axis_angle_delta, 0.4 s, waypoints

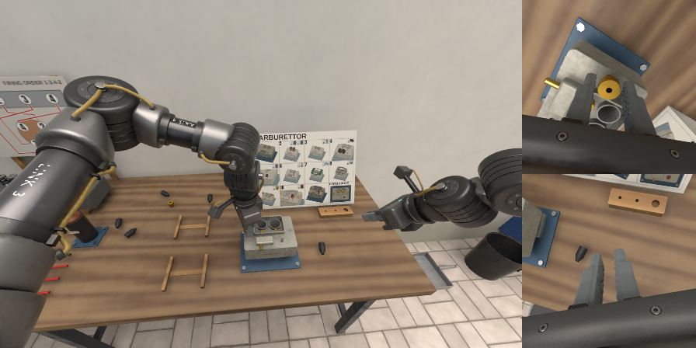R 520 -250 1036, 46 34 -82, 59 -81 0, 14. L 481 94 976, 0 0 -100, 86 51 0, 30. Base. Camera 135 10 1474, 77 9 -63, 12 -99 0

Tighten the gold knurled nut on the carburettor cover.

right position: 0.0 0.0 0.0
left position: 0.0 0.0 0.0; gripper: 0.0
base: 0.0 0.0 0.0
